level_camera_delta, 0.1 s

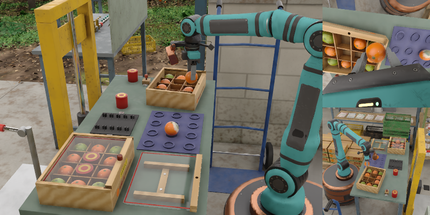R 126 611 1504, -1 100 0, 16 0 -99, 55. Base. Camera 1570, -1 46 89, 100 2 0

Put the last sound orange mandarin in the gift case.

R506503577501495499497 B500500500
